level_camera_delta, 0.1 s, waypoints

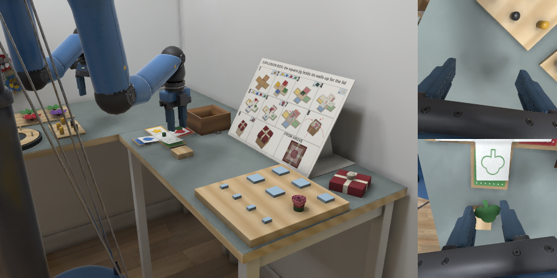R -119 449 1246, 0 100 -1, 72 0 70, 39. L -471 405 1520, 0 100 0, -86 0 51, 94. Base. Camera 533, -1 37 93, 100 3 0

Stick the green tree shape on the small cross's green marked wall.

R476512553501521500498 L500500500500500500500 B500500500
